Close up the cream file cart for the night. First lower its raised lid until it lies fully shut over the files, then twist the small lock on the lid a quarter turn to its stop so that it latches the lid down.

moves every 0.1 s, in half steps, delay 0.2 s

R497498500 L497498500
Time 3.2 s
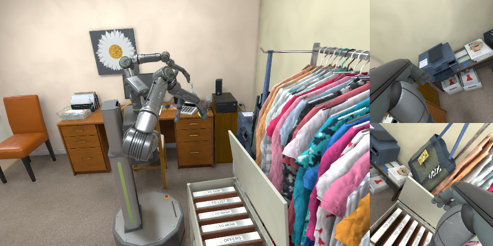C524 R502600489500600500597500523114t518487647i525624648m505625649r485625645l467623622e452595417 L490600696500600500403500477114t518513647i525376648m505376649r485375645l467377622e379555696

hold
Ri501500500r500488501l500497501
Ri502500500m502500500r500451492l502474508
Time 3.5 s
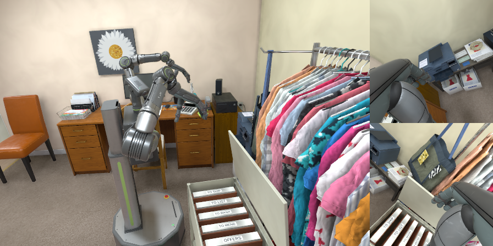C524 R502600489500600500597500523114t518487647i525624648m505625649r485625645l467623622e452595417 L490600696500600500403500477114t518513647i525376648m505376649r485375645l467377622e379555696

Ri503500500r502430465l507437495
Rm502500500r503441437l509428462
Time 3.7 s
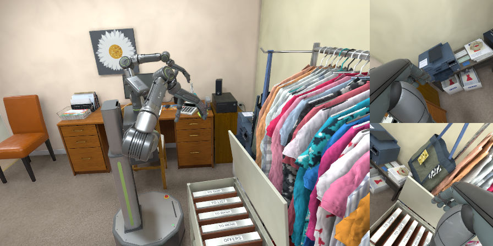C524 R502600489500600500597500523114t518487647i526624649m505625649r485606645l467615626e452595417 L490600696500600500403500477114t518513647i525376648m505376649r485375645l467377622e379555696

Rr503473445l506453446
Rm501500500r501495470l502487457
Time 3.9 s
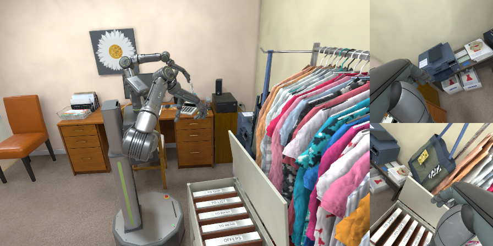C524 R502600489500600500597500523114t518487647i528624648m507625649r487553609l473559617e452595417 L490600696500600500403500477114t518513647i525376648m505376649r485375645l467377622e379555696

Rl499502481
Rr500500497l500502494
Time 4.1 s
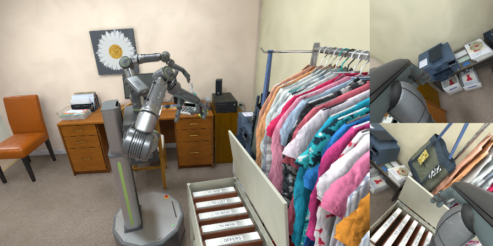C524 R502600489500600500597500523114t518487647i528624648m507625649r488548583l475544583e452595417 L490600696500600500403500477114t518513647i525376648m505376649r485375645l467377622e379555696

Rr500500499l501501497e500498500
R498492501l501500498e500494500 L497492502e501494502
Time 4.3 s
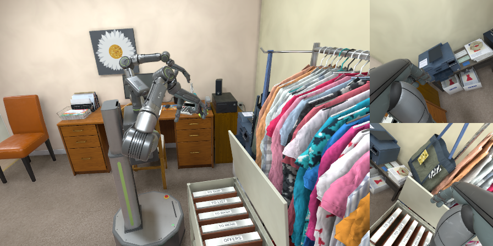C524 R502600489500600500597500523114t518487647i528624648m508625649r488548580l474546573e452595417 L490600696500600500403500477114t518513647i525376648m505376649r485375645l467377622e379555696

R497484500e500486500 L497484502e501486502
R496474501e502476499 L498474501e500476500
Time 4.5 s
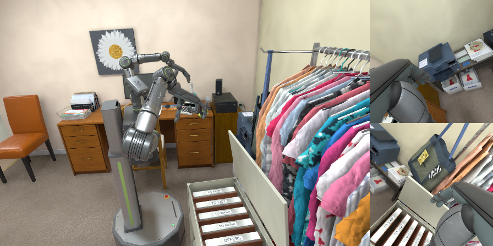C524 R502600489500600500597500523114t518487647i528624648m508625649r488548579l475547572e452594417 L490600696500600500403500477114t518513647i525376648m505376649r485375645l467377622e379555696

R496466501e503468500 L497466500e500466500
R497458502e503458500 L497458500e500458500
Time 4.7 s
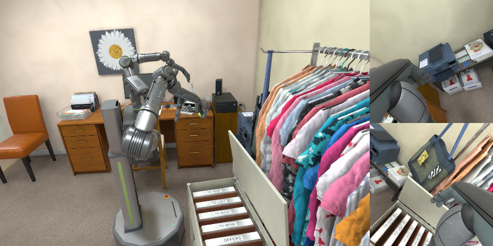C524 R502598489500600500597500523114t518487647i528624648m508625649r488548579l475546571e452593417 L490598696500600500403500477114t518513647i525376648m505376649r485375645l467377622e379554696

R498450501e491446501 L497450500e500450500
R498442501e471432504 L497444500e500446497
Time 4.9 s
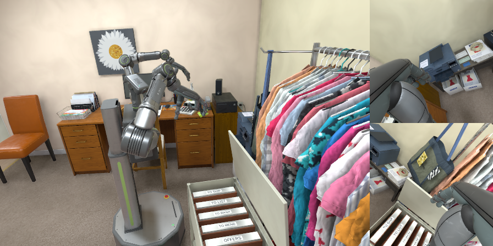C524 R502594489500600500597500523114t518487647i528624648m508625649r488548579l475546571e452589417 L490594696500600500403500477114t518513647i525376648m505376649r485375645l467377622e379550696

R497434500e448420511 L497436500e502442493
R496436501e457426509 L496438501e501444494
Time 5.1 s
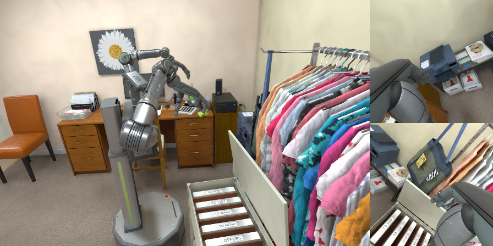C524 R502591489500600500597500523114t518487647i528624648m508625649r488548579l475546571e452587417 L490591696500600500403500477114t518513647i525376648m505376649r485375645l467377622e379547696

R496442501e484440505 L496444501e500446497
R498444501e494446502 L498446501e502448499
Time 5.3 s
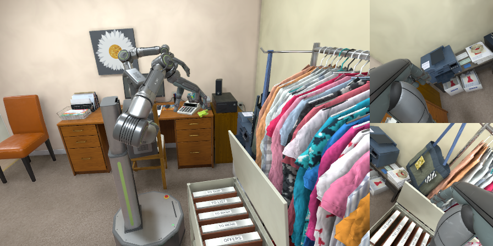C524 R502585488499600500597501523114t518487647i528624648m508625649r488548579l475546571e447580417 L490585696500600500403500477114t518513647i525376648m505376649r485375645l467377622e379542696

R500446500e496446501 L500446500e502448499
R498450501e504452499 L498448501e500450500
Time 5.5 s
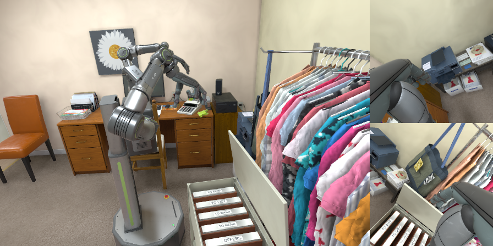C524 R502580489500600500597500523114t518487647i528624648m508625649r488548579l475546571e445574418 L489580696500600500403500477114t518513647i525376648m505376649r485375645l467377622e379538695

R496448501e504452499 L496450501e500450503
R496446501e500448500 L496448501e500450500
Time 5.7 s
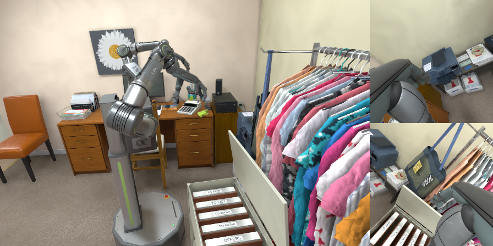C524 R503574489499600500597501523114t518487647i528624648m508625649r488548579l475546571e444567418 L490575696500600500403500477114t518513647i525376648m505376649r485375645l467377622e380531695

R497446500e500448500 L497448500e500448500
R497446500e497446502 L497446500e502448499
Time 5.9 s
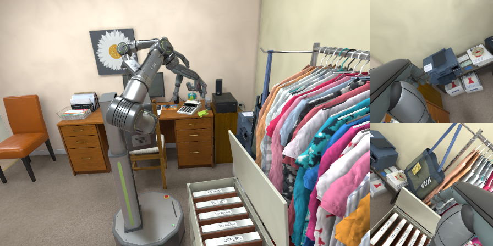C524 R502570489500600500597500523114t518487647i528624648m508625649r488548579l475546571e444562418 L490570696500600500403500477114t518513647i525376648m505376649r485375645l467377622e379526695

R497448500e502450499 L498448501e500448500
R497450500e504450499 L498448501e501450502
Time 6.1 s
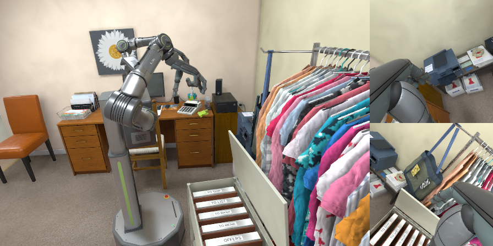C524 R502565489500600500597500523114t518487647i528624648m508625649r488548579l475546571e444558418 L490566696500600500403500477114t518513647i525376648m505376649r485375645l467377622e379522695

R497450502e508454497 L497450500e501450502
R497448502e500448500 L497448500e500448500
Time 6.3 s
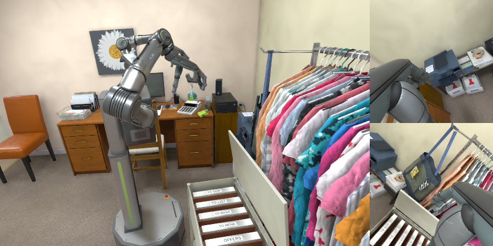C524 R502562488500600500597500523114t518487647i528624648m508625649r488548579l475546571e444555418 L490562696500600500403500477114t518513647i525376648m505376649r485375645l467377622e380519695

R497446500e500448500 L496448501e500448500
R497448500e502450499 L496448501e501450502
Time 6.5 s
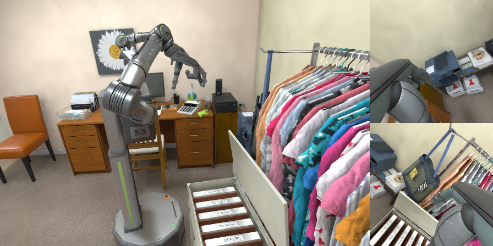C524 R502558489500600500597500523114t518487647i528624648m508625649r488548579l475546571e445551418 L490558696500600500403500477114t518513647i525376648m505376649r485375645l467377622e380515695

R497450500e506454498 L496450501e501450502
R498448501e494446502 L498448501e502448499
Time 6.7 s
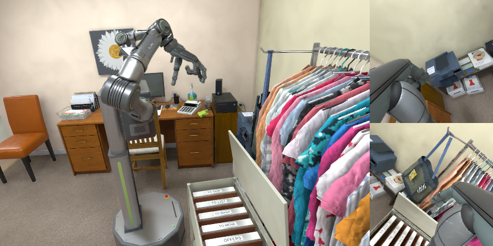C524 R502553489500600500597500523114t518487647i528624648m508625649r488548579l475546571e445546418 L490553696500600500403500477114t518513647i525376648m505376649r485375645l467377622e380510695

R497448500e497448500 L498448501e502448499
R496448501e502450499 L497450500e500450500
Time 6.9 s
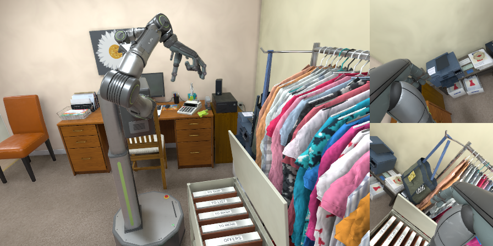C524 R502548489500600500597500523114t518487647i528624648m508625649r488548579l475546571e445540418 L490548696500600500403500477114t518513647i525376648m505376649r485375645l467377622e380504695

R496448501e502450499 L496448501e500450500
R496450501e504452499 L497450500e501450502
